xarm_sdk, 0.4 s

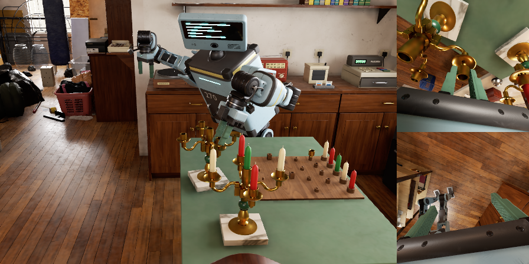R 320 -388 234, 0 0 -100, 0 -100 0, 110. L 602 559 220, 38 -13 -91, 23 97 -4, 24. Base. Camera 1362 1376 702, -58 -72 -38, -78 63 1
right.set_servo_cartesian([320.1, -388.2, 233.6, -180.0, 0.0, -0.1])
right.set_gripper_position(850)
left.set_servo_cartesian([602.1, 558.8, 220.0, -177.3, 23.8, 168.0])
left.set_gripper_position(189)
base.move(0.0, 0.0, 0.0)

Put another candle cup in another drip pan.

right.set_servo_cartesian([320.0, -388.1, 233.7, -180.0, 0.0, -0.1])
left.set_servo_cartesian([601.6, 557.5, 206.9, -177.3, 23.8, 168.0])
left.set_gripper_position(0)
base.move(-0.1, 0.0, 0.0)
